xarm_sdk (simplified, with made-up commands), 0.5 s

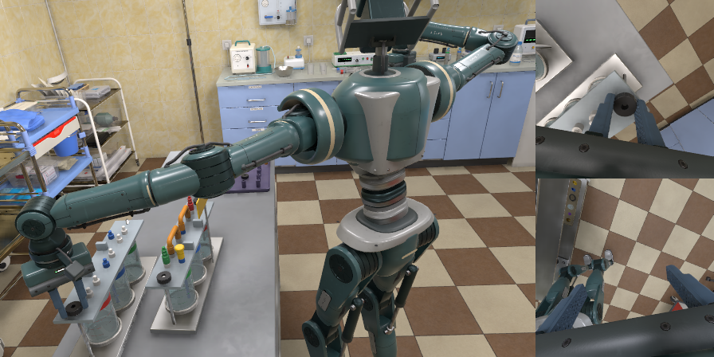R 281 -386 340, 0 0 -100, 0 -100 0, 110. L 53 806 168, 0 0 -100, -5 100 0, 29. Base. Camera -659 777 731, 75 -47 -46, -55 -83 -5
right.set_servo_cartesian([280.6, -385.9, 339.9, -180.0, 0.0, 0.0])
right.set_gripper_position(850)
left.set_servo_cartesian([52.6, 806.3, 168.0, 179.8, -0.1, -176.9])
left.set_gripper_position(221)
base.move(0.0, 0.0, 0.0)

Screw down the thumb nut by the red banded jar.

right.set_servo_cartesian([280.9, -386.0, 339.8, -180.0, 0.0, 0.0])
left.set_servo_cartesian([53.6, 807.0, 167.4, 180.0, 0.1, -131.6])
left.set_gripper_position(336)
